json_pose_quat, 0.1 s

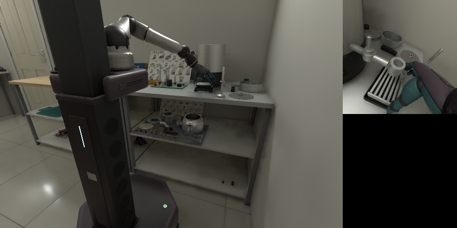R 578 -253 845, 27 -2 -96, 3 -100 3, 96, tips 15 -15 122, 20 109 122, 4 108 125, -13 103 122, -28 100 104. Base. Camera -475 -471 1044, 85 37 -37, 39 -92 -2
{"arm": {"position": [0.578, -0.253, 0.845], "rotation": [0.014, 0.991, 0.018, 0.134], "gripper": 0.096, "thumb": [0.015, -0.015, 0.122], "index": [0.020, 0.109, 0.122], "middle": [0.004, 0.108, 0.125], "ring": [-0.013, 0.103, 0.122], "little": [-0.028, 0.100, 0.104]}, "base": [0.000, 0.000, 0.000]}

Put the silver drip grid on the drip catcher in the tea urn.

{"arm": {"position": [0.586, -0.254, 0.841], "rotation": [0.016, 0.990, 0.018, 0.136], "gripper": 0.094, "thumb": [0.015, 0.007, 0.127], "index": [0.019, 0.095, 0.127], "middle": [0.005, 0.097, 0.127], "little": [-0.028, 0.102, 0.104]}}
